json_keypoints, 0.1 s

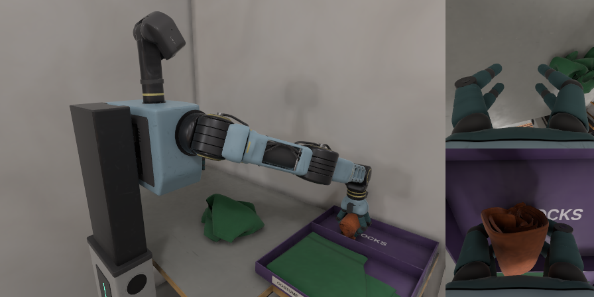R 577 -411 23, 5 0 -100, -4 -100 0, 22, tips 18 -20 131, 19 19 131, -19 18 131, -19 -18 131. L 396 277 136, 1 -26 -97, 3 -96 26, 56, tips 18 36 131, 19 -36 131, -19 -36 131, -19 36 131. Base. Camera -324 -684 574, 66 70 -27, 72 -69 -3
{"right": {"points": [570.5, -410.8, 142.4, 577.4, -390.1, 22.6, 575.8, -432.2, 22.6], "thumb": [18.3, -19.7, 130.8], "index": [18.6, 18.7, 131.2], "middle": [-18.6, 18.3, 130.8], "ring": [-18.6, -18.3, 131.0]}, "left": {"points": [395.3, 308.3, 252.0, 397.6, 240.4, 146.1, 395.3, 313.4, 126.3], "thumb": [18.4, 36.1, 131.2], "index": [18.6, -35.8, 131.2], "middle": [-18.6, -36.0, 131.0], "ring": [-18.6, 36.1, 131.1]}, "base": [0.0, 0.0, 0.000]}

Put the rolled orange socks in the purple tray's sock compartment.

{"right": {"points": [570.5, -411.5, 144.6, 577.9, -381.8, 24.8, 575.5, -441.7, 24.8], "thumb": [18.3, -28.7, 130.8], "index": [18.6, 28.7, 131.2], "middle": [-18.6, 28.3, 130.8], "ring": [-18.6, -28.3, 131.0]}, "left": {"points": [395.5, 308.3, 251.9, 397.9, 240.3, 146.0, 395.6, 313.4, 126.1], "thumb": [18.4, 35.7, 131.2], "index": [18.6, -36.0, 131.3], "middle": [-18.6, -36.2, 131.1]}}
